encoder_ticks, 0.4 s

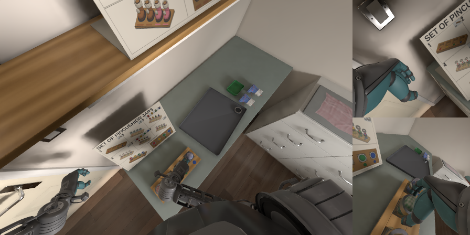R joints -24 2 -55 106 -53 -106 112, 188 -36 81, 1 0 -100, 44 -90 1, 67, tips 15 5 124, 24 87 125, 7 88 126, -10 41 62. L joints -23 118 -41 138 -12 -45 134, 296 429 209, 0 2 -100, -96 -28 -1, 29, tips 15 -25 124, 24 -69 125, 6 -69 126, -10 -40 66. Torso joints 613. Base. Head -19 69. Camera 213 -18 871, 34 -12 -93, -33 -94 0
1771,2067,1423,3257,1442,843,3317,67,15,5,124,24,87,125,7,88,126,-10,41,62,1789,3388,1581,3620,1908,1542,3574,29,15,-25,124,24,-69,125,6,-69,126,-10,-40,66,613,0,0,2048,1829,2830

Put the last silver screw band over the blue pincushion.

1765,2084,1412,3330,1427,810,3262,66,15,6,124,24,88,125,7,87,126,-10,41,65,1789,3387,1583,3620,1909,1541,3573,29,15,-25,124,23,-69,126,6,-69,126,-10,-40,66,613,0,0,2048,1830,2829
